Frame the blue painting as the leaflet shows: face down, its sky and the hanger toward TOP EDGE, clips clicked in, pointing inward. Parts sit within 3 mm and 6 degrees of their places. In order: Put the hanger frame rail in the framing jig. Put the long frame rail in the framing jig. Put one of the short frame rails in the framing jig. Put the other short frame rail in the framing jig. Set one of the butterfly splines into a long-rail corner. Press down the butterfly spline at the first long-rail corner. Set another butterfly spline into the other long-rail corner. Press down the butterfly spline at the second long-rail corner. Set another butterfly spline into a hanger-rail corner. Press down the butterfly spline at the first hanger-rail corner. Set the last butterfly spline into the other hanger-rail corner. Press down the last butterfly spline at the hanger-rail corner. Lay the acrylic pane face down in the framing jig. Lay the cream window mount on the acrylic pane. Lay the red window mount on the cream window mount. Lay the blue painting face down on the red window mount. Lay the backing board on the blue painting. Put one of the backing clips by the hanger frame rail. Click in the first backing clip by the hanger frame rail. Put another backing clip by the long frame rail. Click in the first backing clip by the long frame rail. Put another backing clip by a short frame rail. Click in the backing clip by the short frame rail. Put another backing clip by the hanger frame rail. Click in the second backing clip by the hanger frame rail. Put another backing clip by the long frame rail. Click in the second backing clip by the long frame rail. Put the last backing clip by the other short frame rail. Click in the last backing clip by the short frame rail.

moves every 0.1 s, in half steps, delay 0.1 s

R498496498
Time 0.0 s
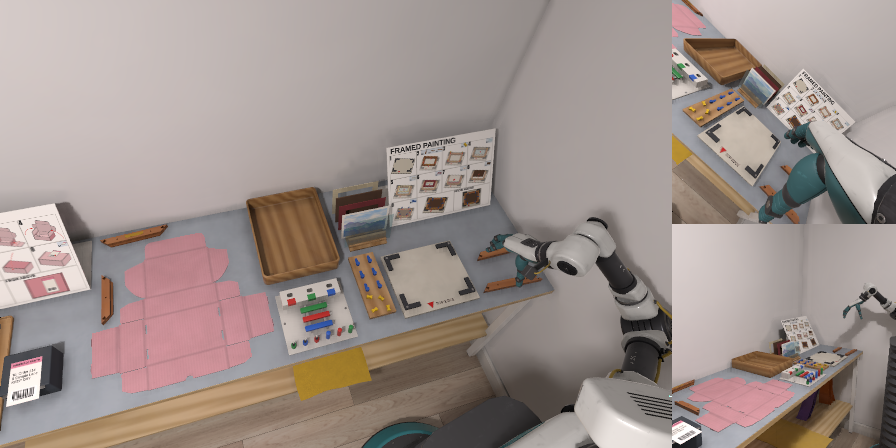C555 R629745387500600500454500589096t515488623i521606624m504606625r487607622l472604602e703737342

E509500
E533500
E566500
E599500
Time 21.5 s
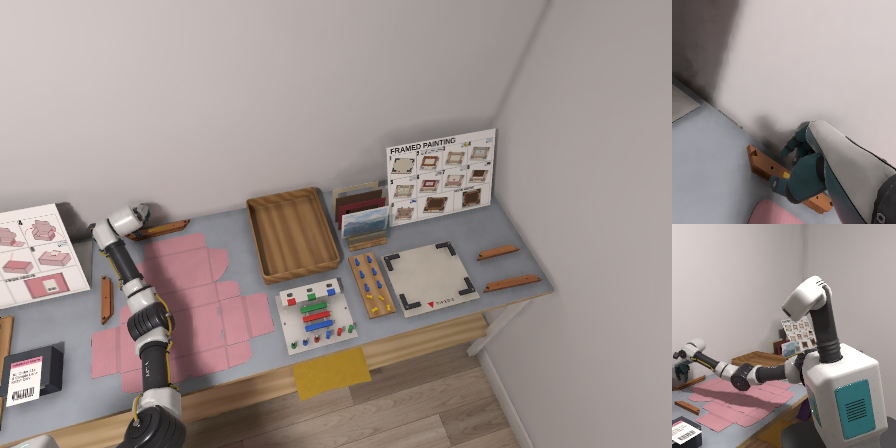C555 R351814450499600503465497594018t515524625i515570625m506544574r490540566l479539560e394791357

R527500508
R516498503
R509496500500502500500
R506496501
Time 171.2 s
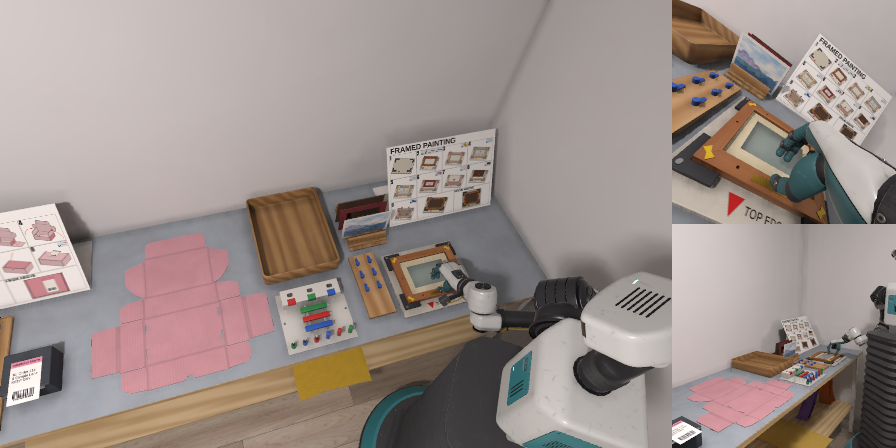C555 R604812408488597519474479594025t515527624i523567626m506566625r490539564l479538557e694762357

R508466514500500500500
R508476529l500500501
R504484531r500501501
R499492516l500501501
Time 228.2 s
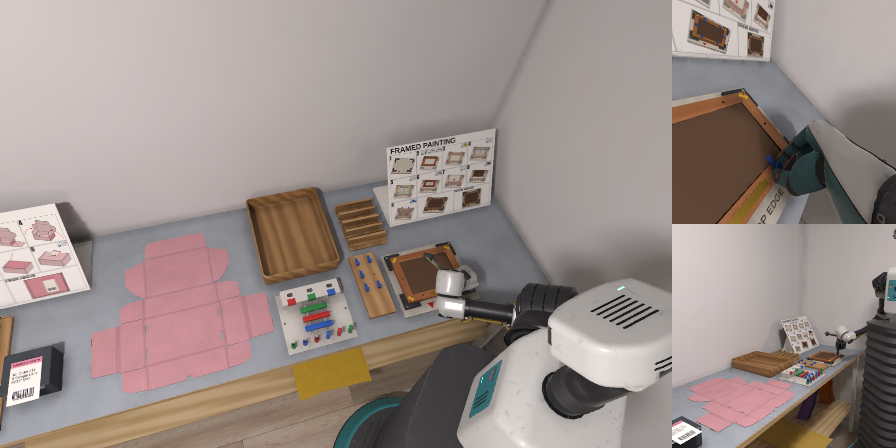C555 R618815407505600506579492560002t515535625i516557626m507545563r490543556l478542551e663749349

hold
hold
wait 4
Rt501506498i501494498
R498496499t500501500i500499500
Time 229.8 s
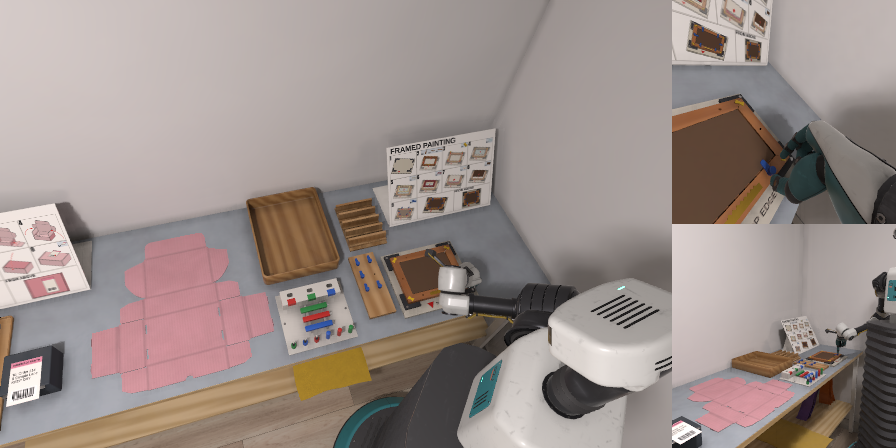C555 R619810407505600506579492560015t515526624i515567625m507544568r490540561l478540555e666745352

Rt500501500i500499500r500500502
Rm499500502r500500502
R495498497499500502500r500500502l500500501
R483500490490500508500r500500502
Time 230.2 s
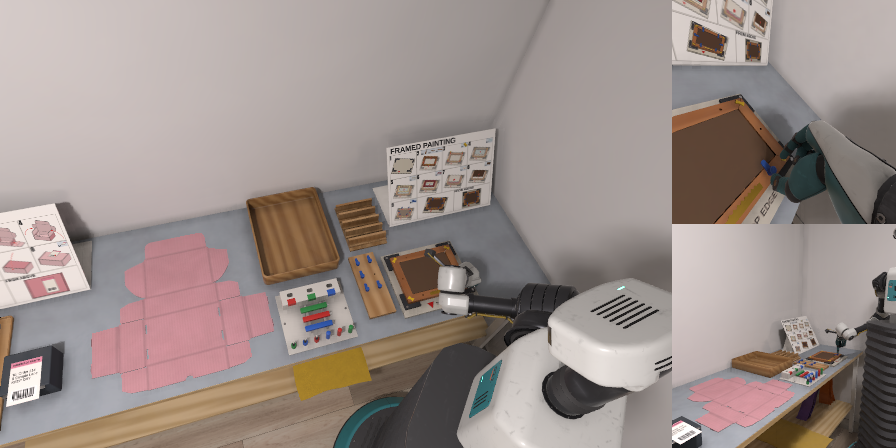C555 R618809407505600506579493560013t515527624i515567625m506544573r490540564l479539559e665745353

R470502484482500516500r500500502
R477504487485500513500
R490508493
R497512497
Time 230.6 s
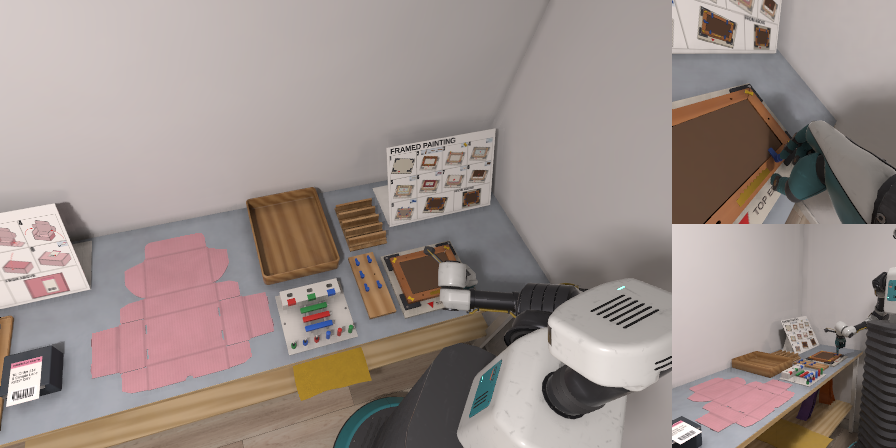C555 R614811404496600497580505560013t515527624i515567625m506543574r490540566l479539559e666742356

R498512499
R498512499
R499516497
R499516497
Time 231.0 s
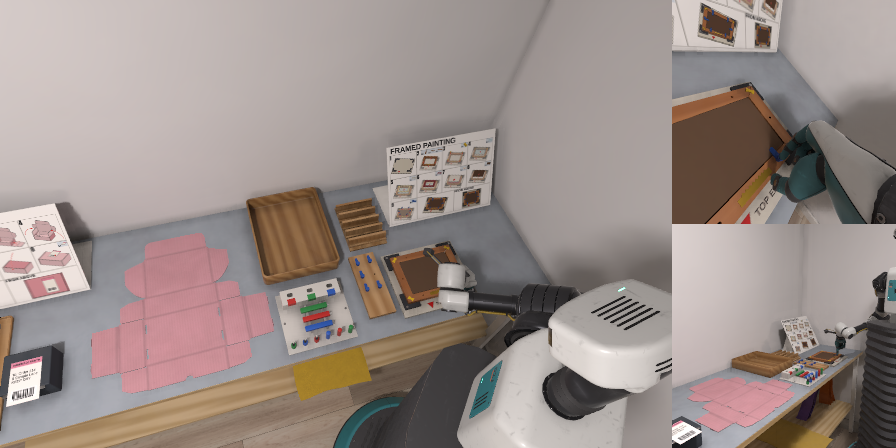C555 R614812405497600498579504561012t515527624i515565625m506543574r490540566l479539559e665744355

Ri499502501
hold
Ri499503502
R497512497i499504502
R497502497
R497490497i499505502
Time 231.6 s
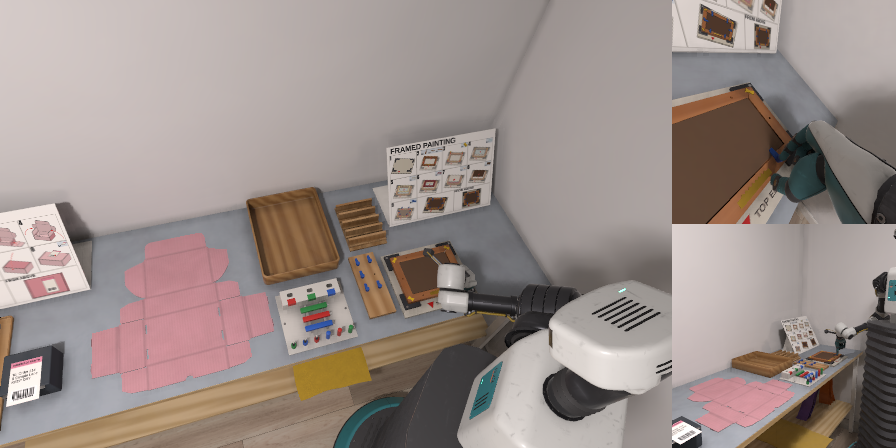C555 R614812405497600498579503561012t515527624i515564625m506543574r490540566l479539559e665745354

R496474498
R488464501i500501500
R456474515502506501500i501498499
R420490531505512503500
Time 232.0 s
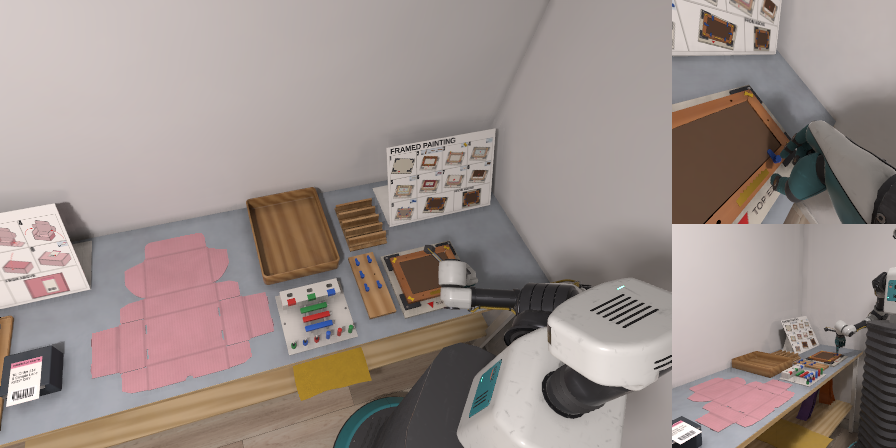C555 R614808405496600497580505560014t515527624i514569627m506543574r490540566l479539559e667740359

R394498539505516504500i500498499
R383502543505518504500
R384502546505518503500
R386502546505518503500
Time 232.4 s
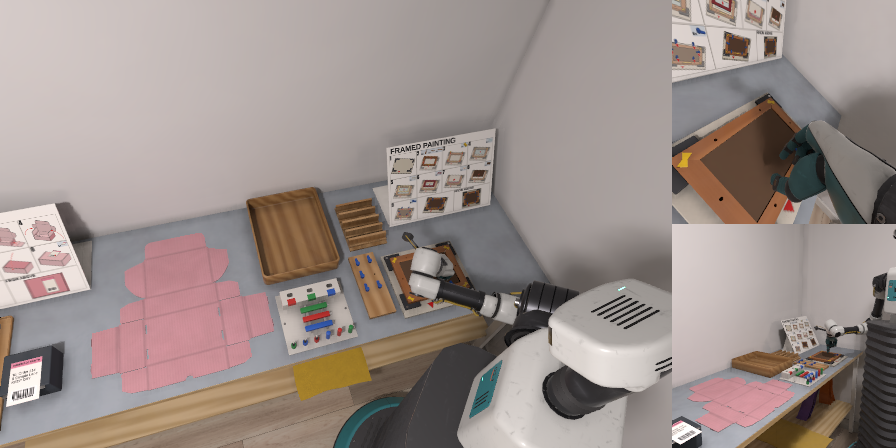C555 R593807413493600501586506551013t515527624i515566625m506544574r490540566l479539559e642758355

R384500546507518503500
R384500546506518505500
R388502543505518503500
R393502541504518500500
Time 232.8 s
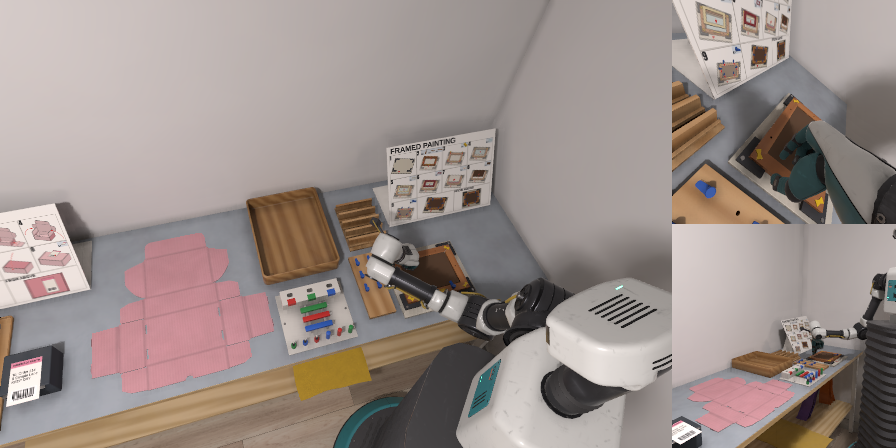C555 R571808422492600505591506541013t515527624i515566625m506544574r490540566l479539559e609763357

R414506533501514494500
R449512520495508482500
R479512508492502479500
R496506500494500484500
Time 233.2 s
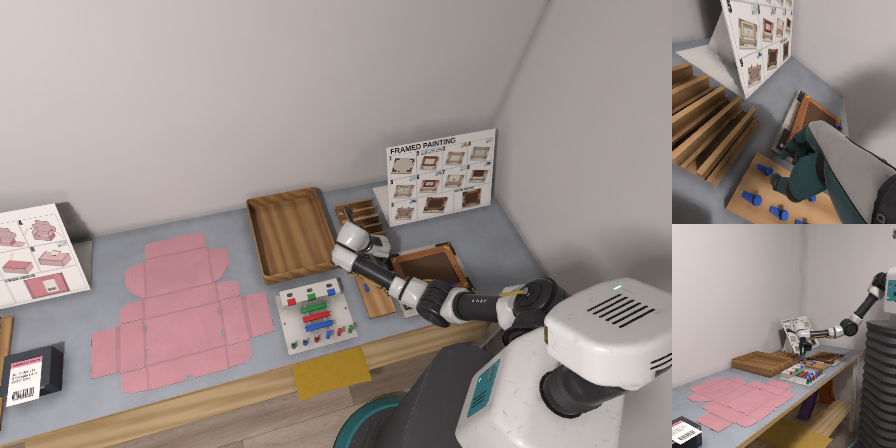C555 R550811431499600505596500530013t515527624i515566625m506544574r490540566l479539559e582754362

R502502496497500492500
hold
hold
hold
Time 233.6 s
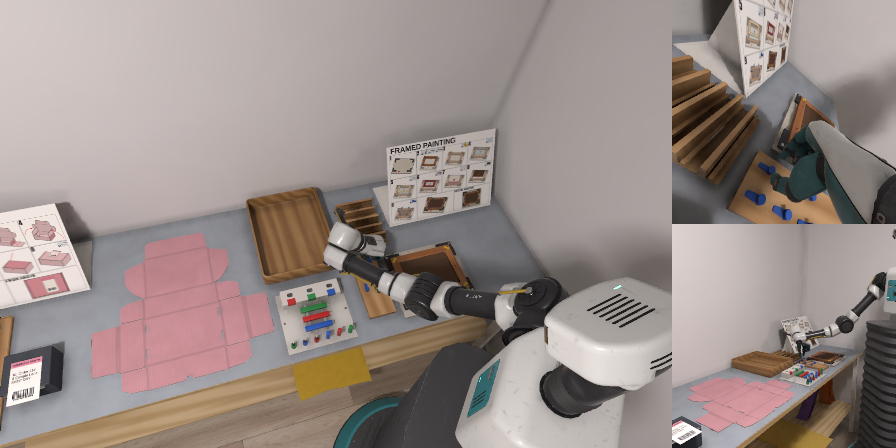C555 R549812431506600502595493530013t515527624i515566625m506544574r490540566l479539559e576750364

hold
hold
R506496496
hold
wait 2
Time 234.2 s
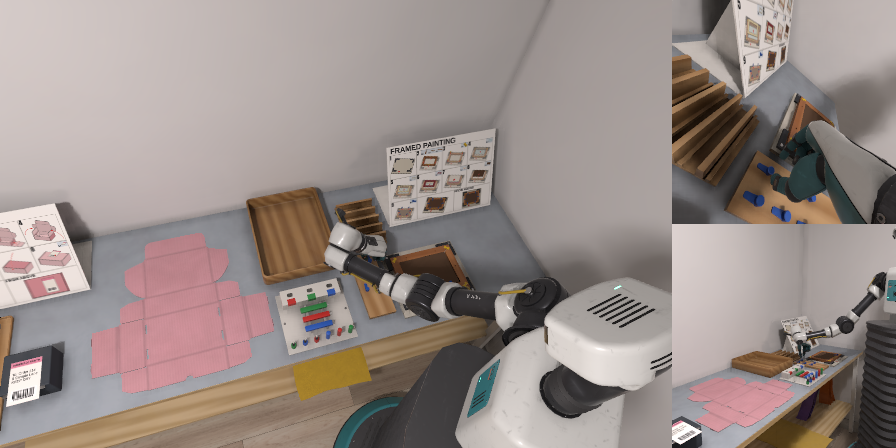C555 R550812431506600502595493530013t515527624i515566625m506544574r490540566l479539559e576750364

R503512499501498498500
R505526498
R504528495
R502520496
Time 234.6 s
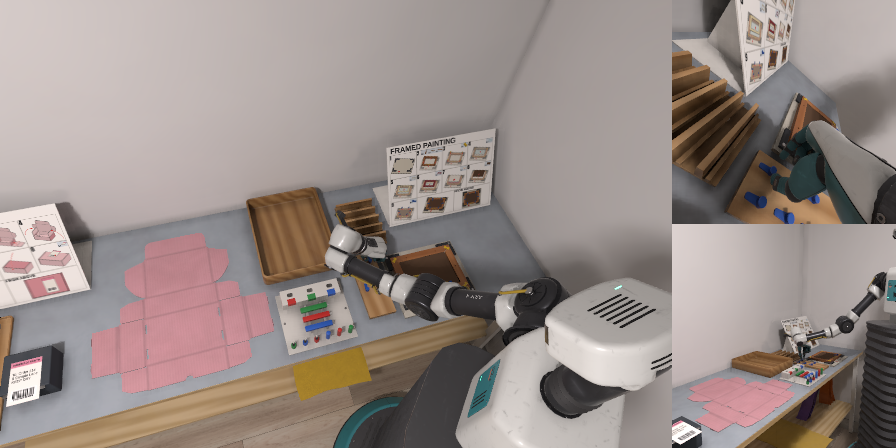C555 R551815431507600502595493531013t515527624i515566625m506544574r490540566l479539559e576750364

R502510496
hold
hold
R501496498t500505500i500495500
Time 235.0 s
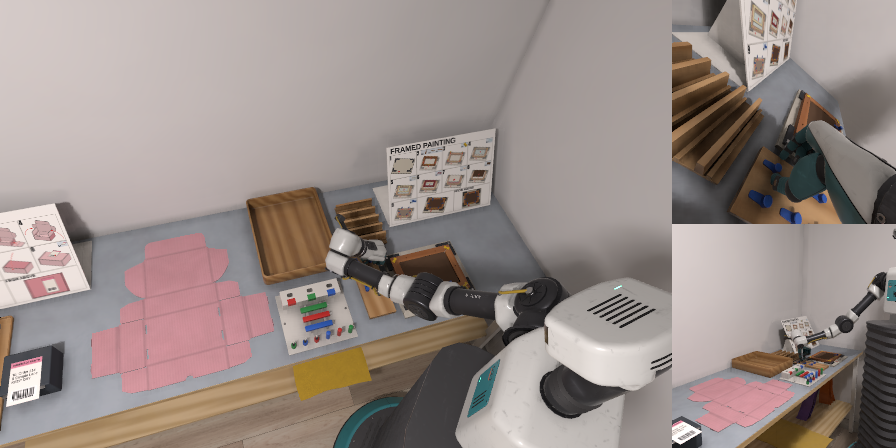C555 R551818431507600502595493531013t515527624i515566625m506544574r490540566l479539559e575749364

R501498498
Ri500495500
Rt500505500i501495500
Ri501495500
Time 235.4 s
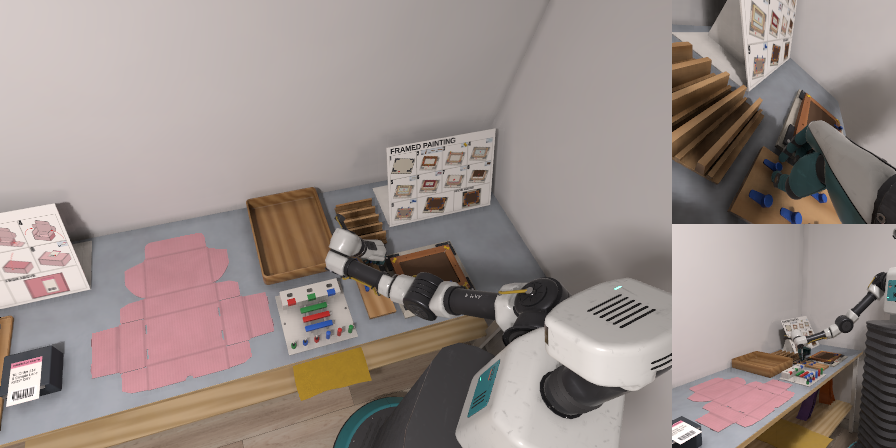C555 R551819431507600502595493531006t515531624i515561625m506544574r490540566l479539559e574749364

Rt500505500i501495500
Rt500500499i500496500
Rt500505498i500496498
R501494498t501510497i501492497m500500497r500500497l500501498
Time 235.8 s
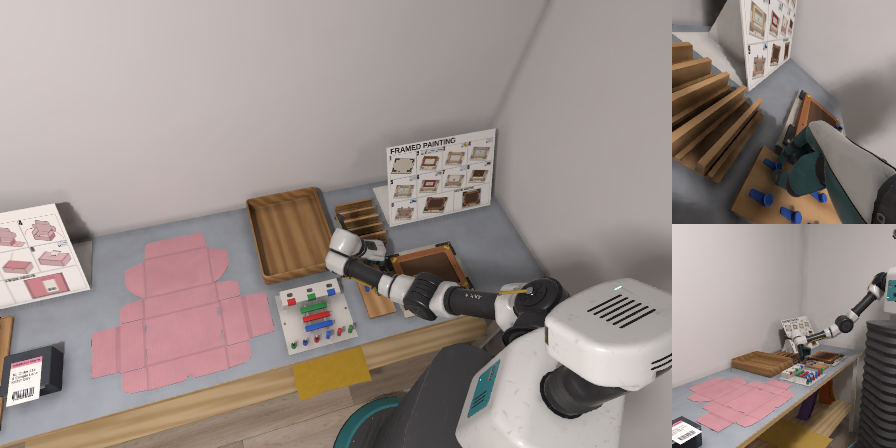C555 R551818431507600502595493531003t515532625i516558626m506544574r490540566l479539559e574749364

R501488498t501514496i502490496l501500497
R501478498t501511497i501492497r500500497l501501497
R501470498499498502500t501506498i501495498m501500497r500500497l501501498
R504464500490480508500t500504499i500496499m501500497r500500497l500500498
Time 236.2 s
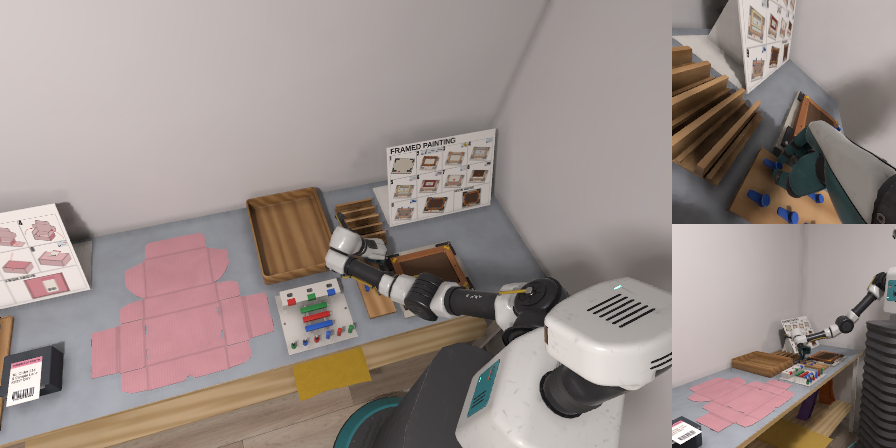C555 R551816431507600502595493531001t515534624i516557625m506544571r490540563l479540556e575750364

R506460501480462515500m500500497l500500498
R514462502477450516500m500500497r500501498l500500498
R526470505481438513500t501505499l500501499
R541482508488430512500
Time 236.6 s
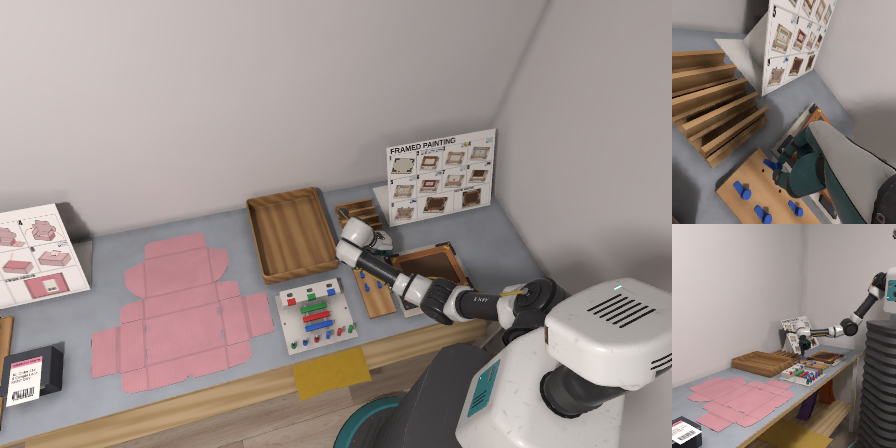C555 R552809431498599489581508558002t515533624i516557626m506544568r490540560l479540554e587755364

R547490508492428512500
R549494507497428512500
R549496509498426510500
R549496509498426510500t501507498i501494498m500500499r500501499
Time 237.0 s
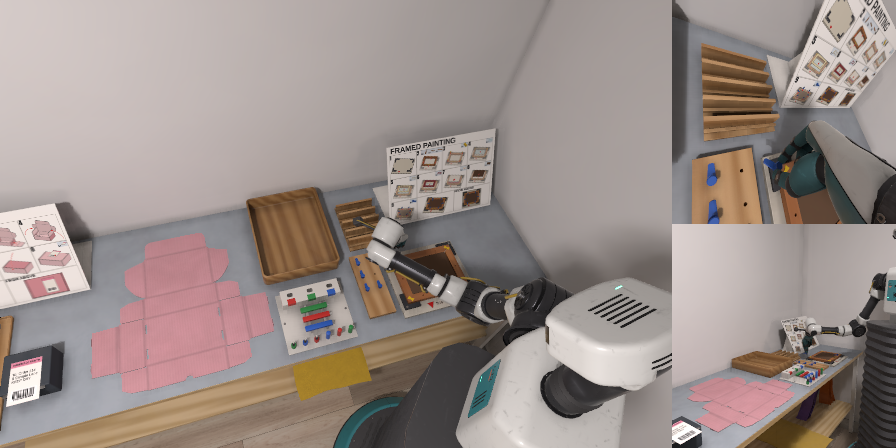C555 R563807433498598483539517591002t515534624i516557626m507544567r490541560l478541554e612760365

R550496510497426512500t500508498i501493497m500500498l500500499
R551496508497426512500t501509498i502492497r500501498l500501498
R549494509495428511500t501510497i502491497m500501498r499501498
R547494508494428508500t502511496i502490496m500501498r499501498l500501498
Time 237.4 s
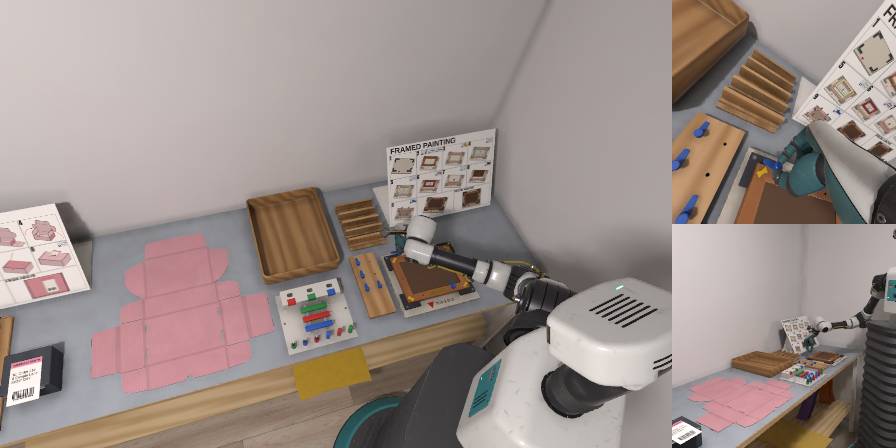C555 R574807435502598480483520596002t515534624i516557625m507544565r490542558l478541553e641749373

R546496510493426506500m500501498
R543496511491430505500t501511497i501489496r500501499
R542496513492436503500
R538496513493442501500
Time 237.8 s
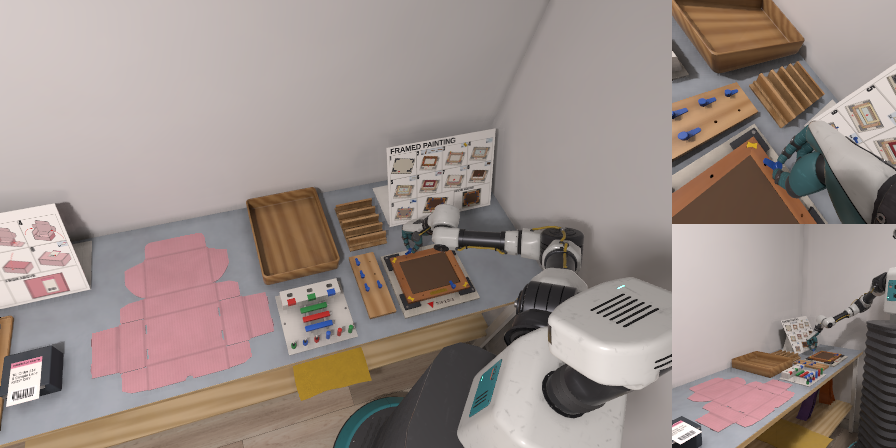C555 R584807437510597477435523572002t515534624i516557625m507545563r490543557l478542551e656724387

R537496510492444498500
R536494508492446498500
R536494508492446498500
R537494506492442498500
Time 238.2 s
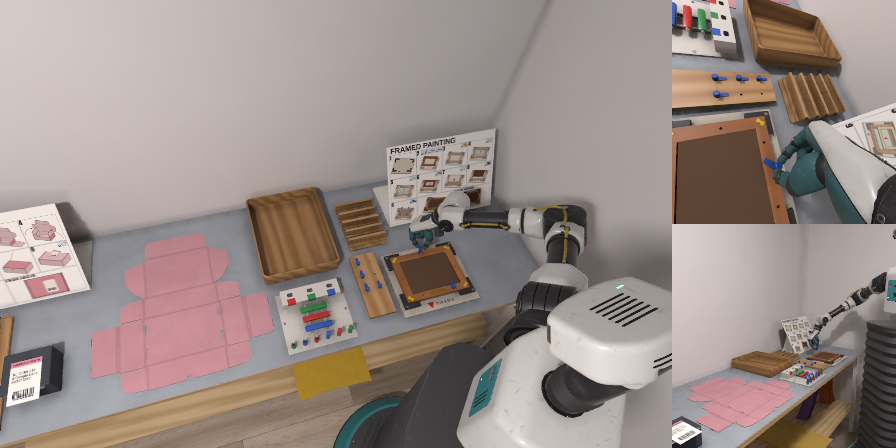C555 R593807440520596478411527538002t515535624i516557625m507545563r490543556l478542551e655711395

R538496504489440499500t502510497i502490497r500500499
R540496503489434499500t501509497i501491497
R544498505490430502500t501510497i501490497
R538504504491444509500t501511496i501489496
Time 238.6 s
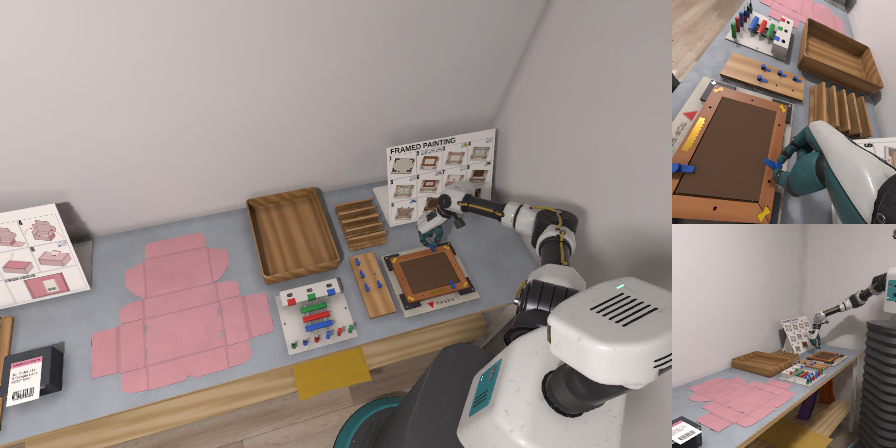C555 R602807442529594483404528492002t515535624i516557625m507545563r490543556l478542551e651716395

R526512501491466516500i502489496
R514512498493486515500t501507498i501492498
R503508497498498510500t501504499i501495499r500500501
R501502498500500504500m500499502r500499502l501499501
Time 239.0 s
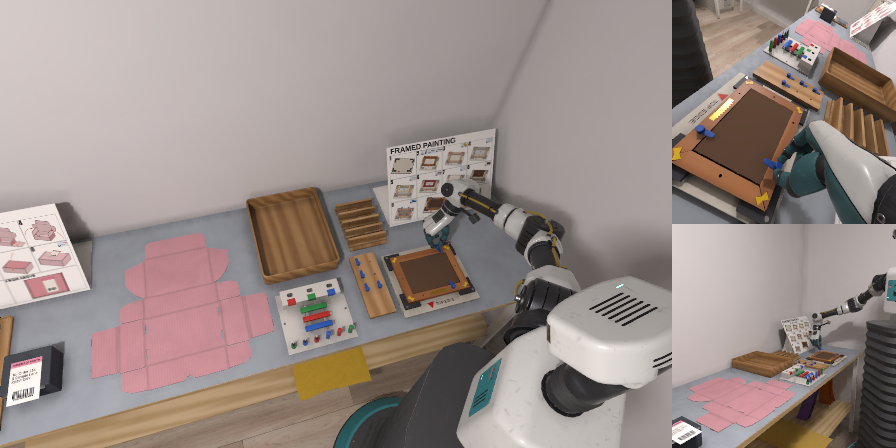C555 R607810443523596484406517470002t515534624i516557626m507545563r490543556l478542551e644724394

R499498497499500502500t501505499m500499503l501499502
Rr500499502
R499496497
hold
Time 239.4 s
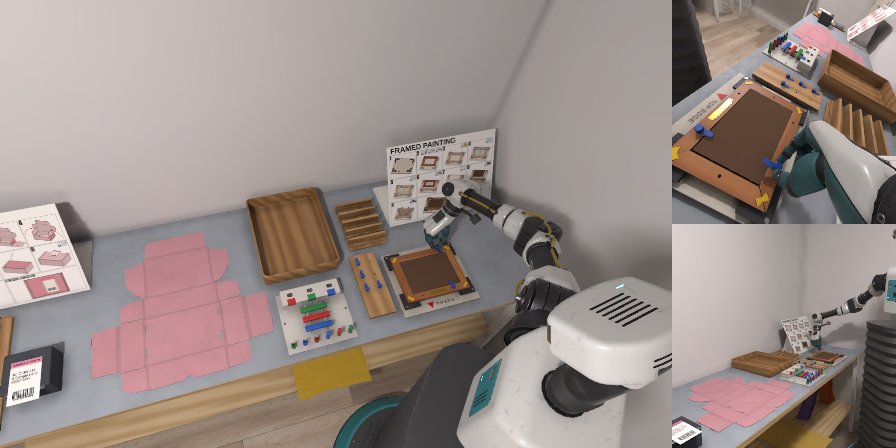C555 R606810443521596483406516470002t515534624i516557626m507544566r490542559l479541553e644725394

hold
hold
R500496496502500501500
R497494497
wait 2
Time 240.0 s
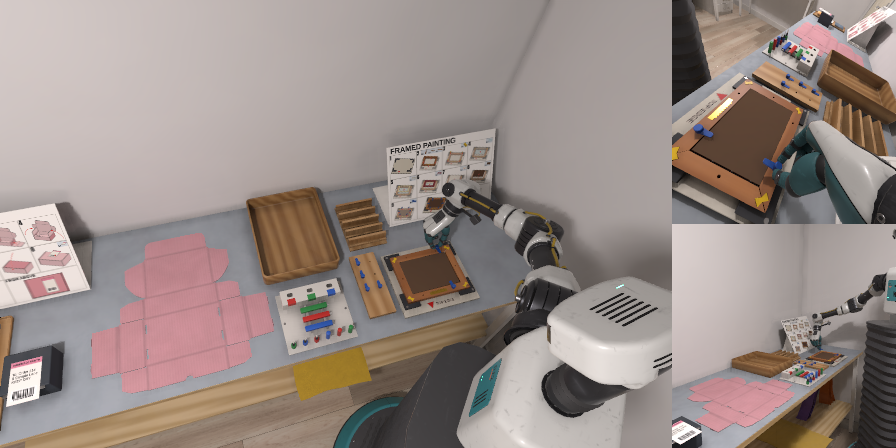C555 R606810443521596484406515470002t515534624i516557626m507544566r490542559l479541553e644724394

hold
R498504499504504502500
R497512501505506504500
R498512499
R496506498502500501500
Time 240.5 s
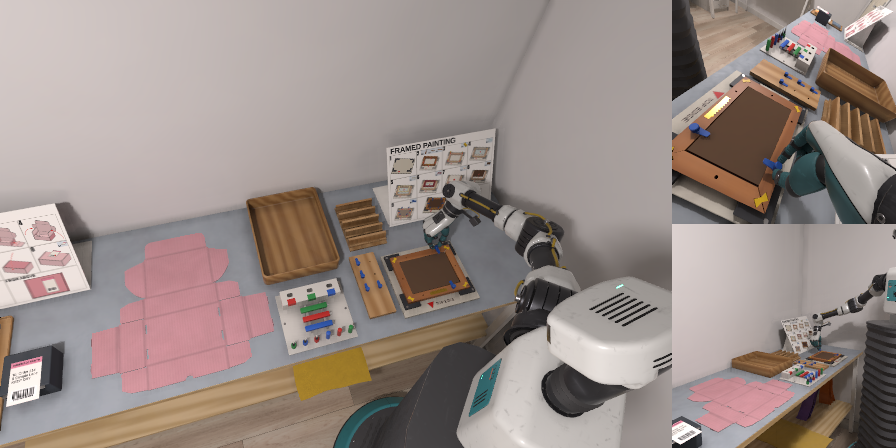C555 R606812443519597485405514472002t515534624i516557626m507544566r490542559l479541553e644725394

R495502497
R494498499503500503500
R502496496509500515500
R510494492515500529500
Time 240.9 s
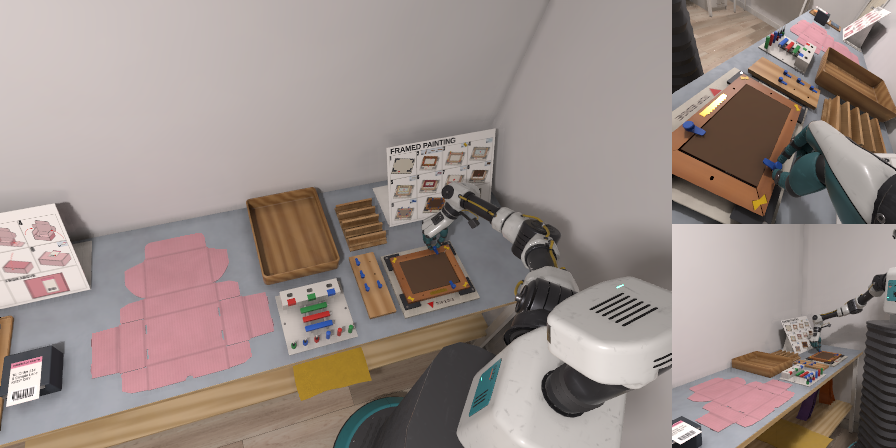C555 R605813443518597486405514472002t515534624i516557626m507544566r490542559l479541553e643726393

R514494489519500535500t501506498m500500501r500500501l500500501
R516496490519500535500t501507498i501493497r499500500
R510498493511500523500t501508498i501492497m500500499r500500499l500500499
R502498496t501509498i501491497m500500498r500501498
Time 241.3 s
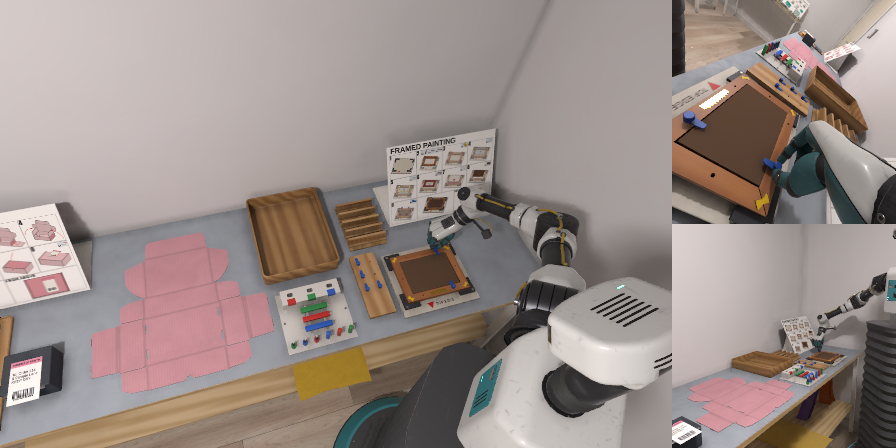C555 R607813443494600499404494473002t515534624i516557626m507544567r490542559l478541554e652717394

R495502496t501508498i501492498m500500497r500501498l500501498
R496504498t501505499i501496499m500500499
Rm500500501r500500501l501500501
Ri501495498
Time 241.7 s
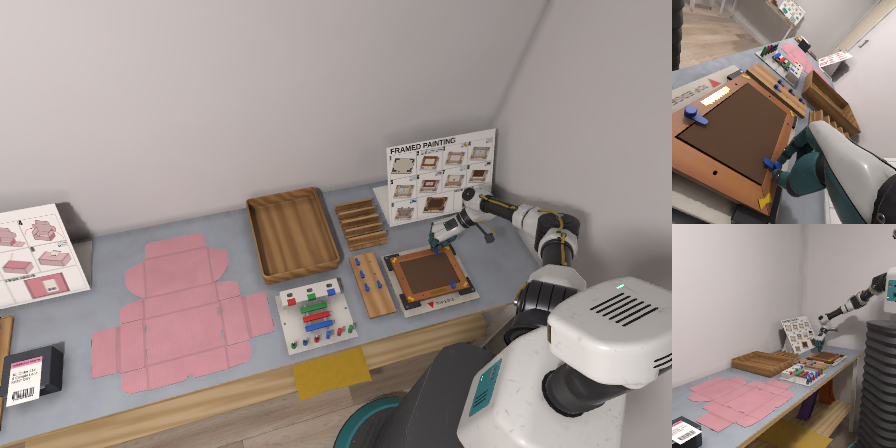C555 R607815443491600500404491473002t515534625i516557626m507544564r490543557l478542552e652718393

R498496495t500505498r500499502
hold
hold
R499496497500498500500
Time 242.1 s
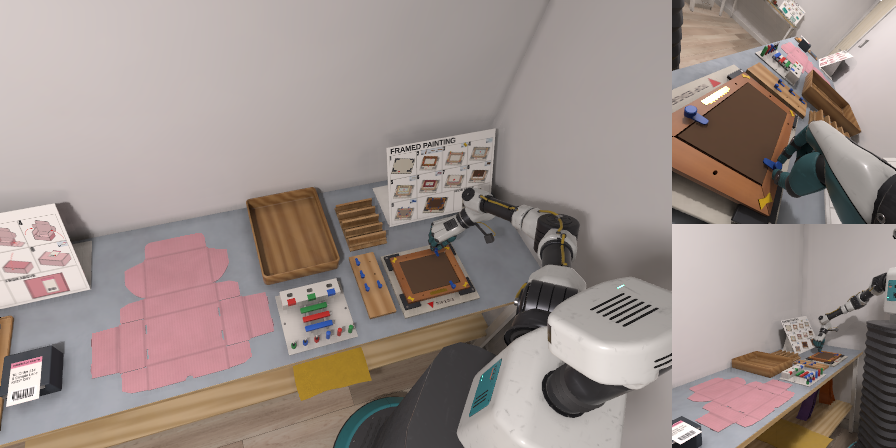C555 R607815443491600500404491473002t515534624i516557625m507544566r490542559l479541553e652719393

R499498497500494500500
hold
hold
Rt501507498i501494498m500500501
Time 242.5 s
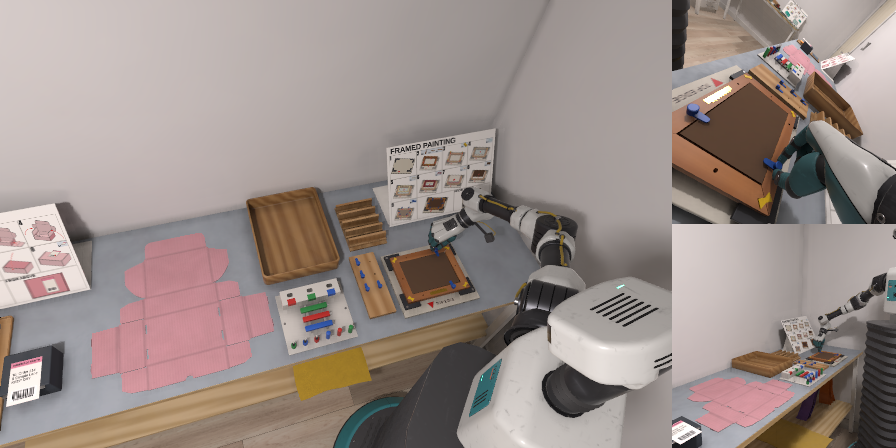C555 R607815443491600499405491470002t515534624i516557625m507544566r490542559l479541553e651720393

Rt501505499i501495499
Rl500500501
Rt500504499i500496499
Rt500501499i500499499l500499500
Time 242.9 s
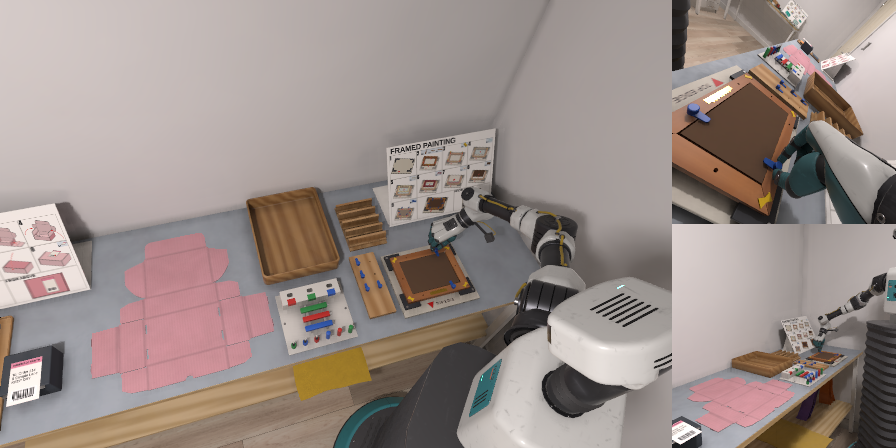C555 R607815443491600500405491470002t515534624i516557626m507544567r490542559l479541553e651720393

R499494497t500499500i500501500l500500499
Rt500497500i500503500
R499492497t500495500i499505500
R497476497t500493500i499508499m500500502r500500502l501499502
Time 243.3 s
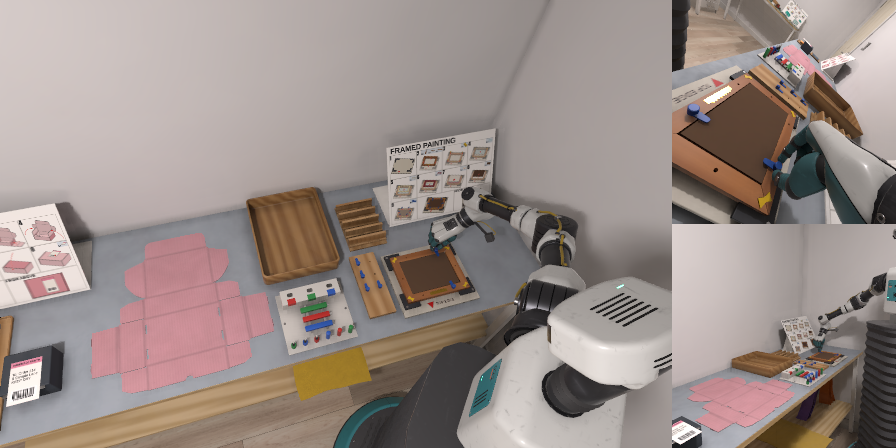C555 R607815443491600499405491470005t515532624i516559626m507544567r490542559l478541553e651719393

R497462497t500496500i499507500r500499505l501498503
R499468497i499504500l501498503
R499484497m499500502r500499504l501499503
Rr500500502l500500502
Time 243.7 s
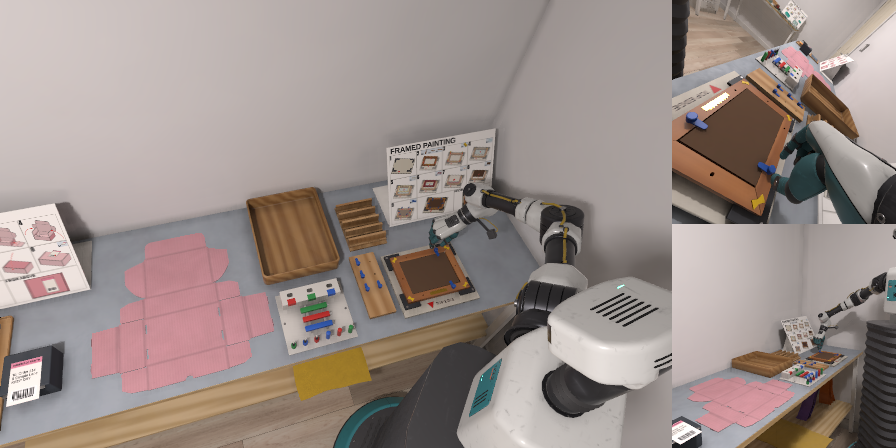C555 R607810442491600500405491470014t515527624i515566625m507544569r490541564l479539556e653713395

Rm500500502r500500502l500500502
Rm500500502
Rm500500502l500500502
R501496498502500496500m500500502
R514498498503500484500m500500502
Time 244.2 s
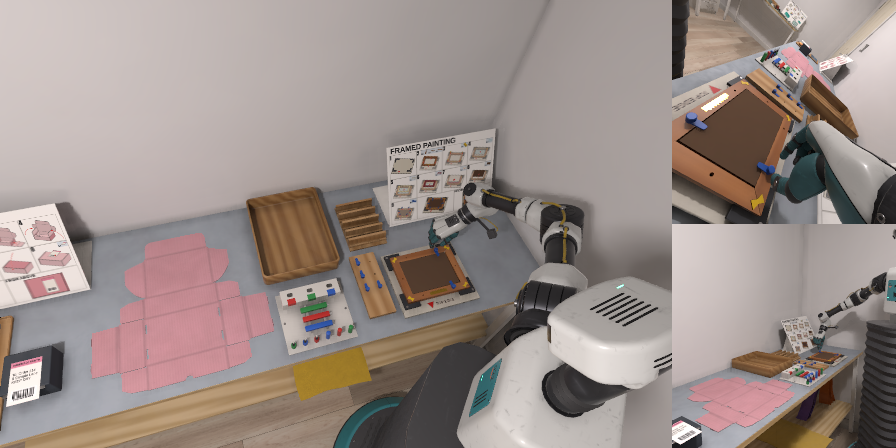C555 R607810443491600500405491470014t515527624i515566625m506544571r490540566l479539559e653712395

R527500499504500473500m500500502
R520502500503500479500
R507506499m500500502
R499508497m500500501
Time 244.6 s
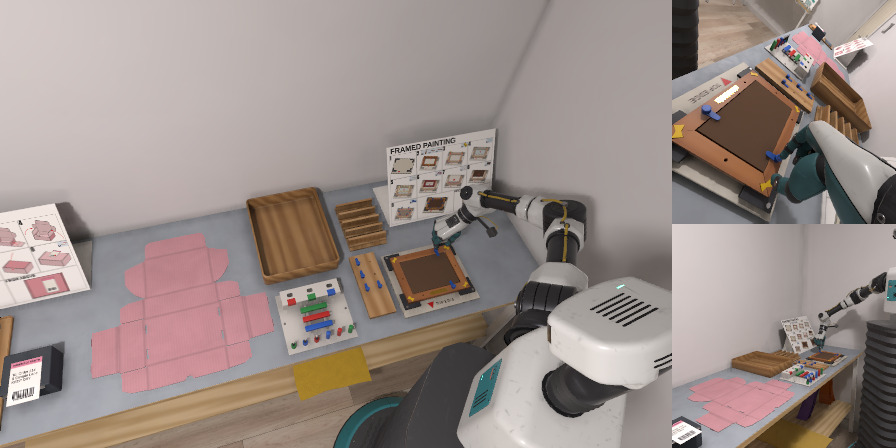C555 R612811443505600502405505470013t515527624i515566625m506544573r490540566l479539560e654709396

R497510497
R498512495
R498516495501500498500i500502501
hold
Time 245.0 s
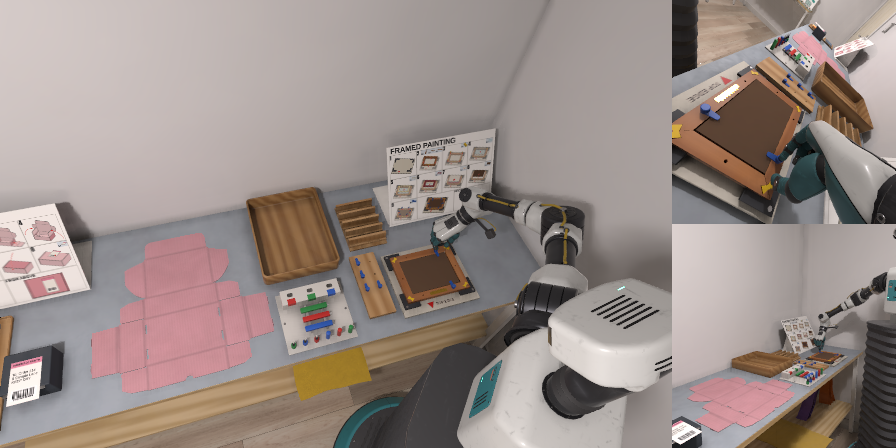C555 R611812443504600502405505470012t515527624i515563624m507544574r490540566l479539560e653713395

Ri499505502
Ri499507502
Ri499508502
hold
R506500496i499509503
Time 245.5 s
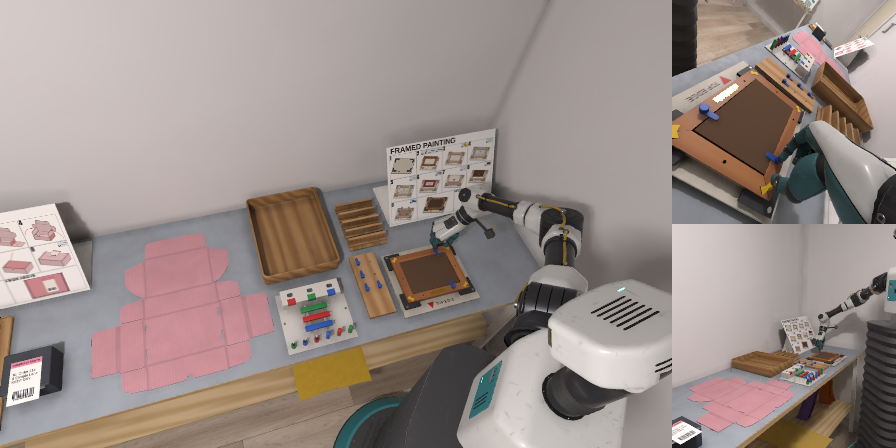C555 R611812443504600501405504470011t515527624i516562624m507544574r490540566l479539560e653714395

R507488499i499510503
R503472497
R492460494i499503500
R453468483498506499500i500496499
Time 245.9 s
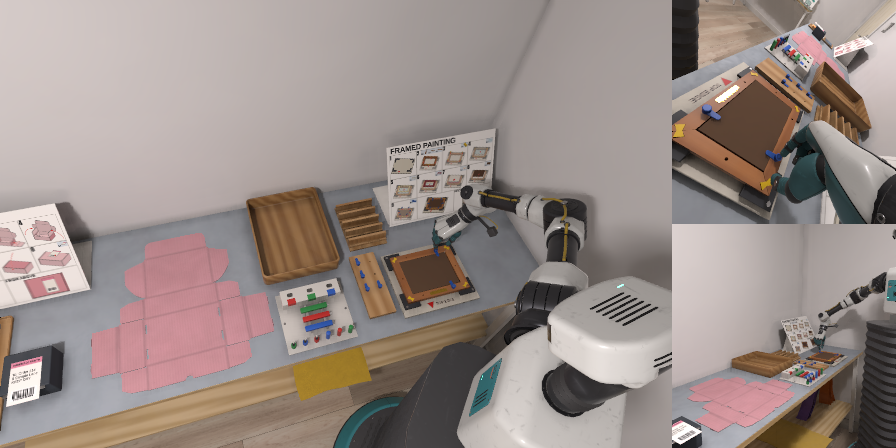C555 R612809443505600502405505470016t515527624i515572627m507544574r490540566l479539560e654708396

R411486472494512499500
R392494468494516499500i501496499
R392496468494516499500i500498499
R397496461494516499500
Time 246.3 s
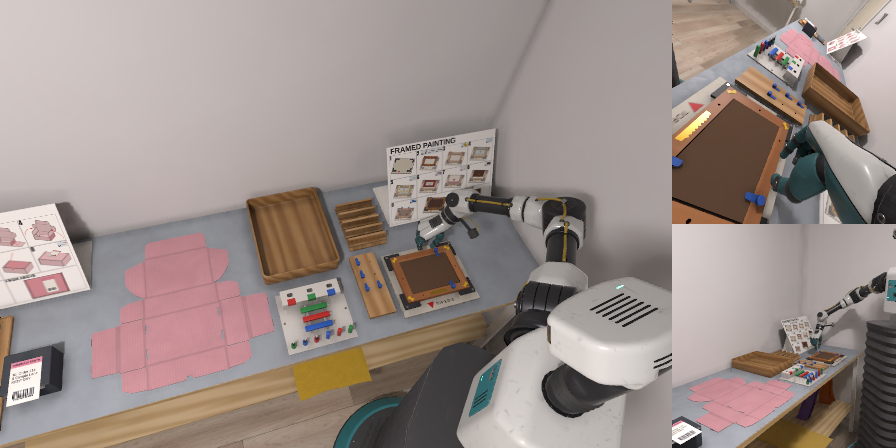C555 R597807439506600498403505477014t515527624i515568626m507544574r490540566l479539560e653708397

R402498450494516499500
R413500436496514500500
R422502422495514502500
R424504416495514502500
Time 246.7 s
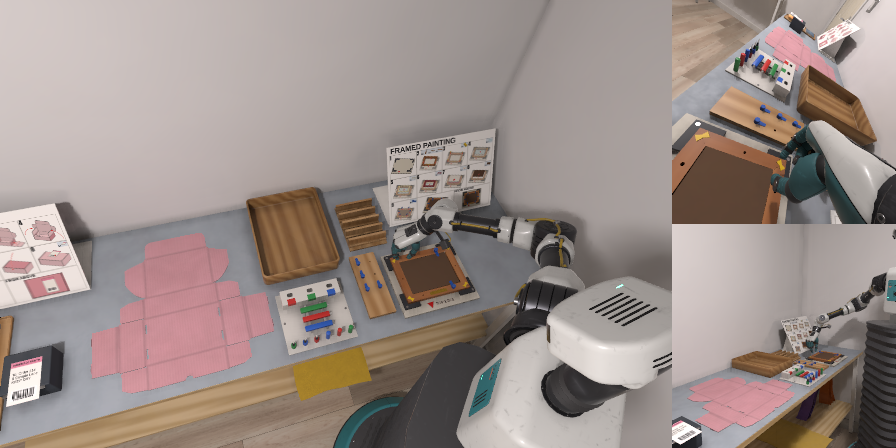C555 R576807428506600492401505488014t515527624i515567625m507544574r490540566l479539560e652722391

R429506419496516500500
R441510428505526504500
R454514443513536510500
R475512464515536511500
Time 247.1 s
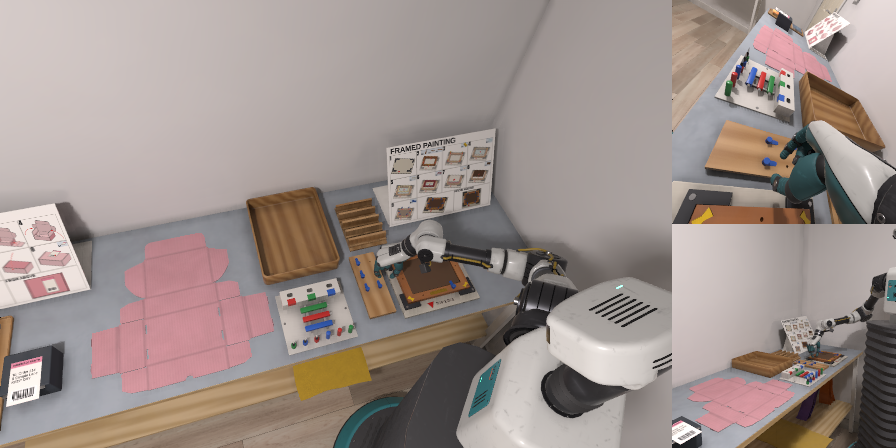C555 R559809409501600491400502506014t515527624i515567625m507544574r490540566l479539560e650739379

R491508485516528509500
R499506497512518508500
R501504498507510503500
hold
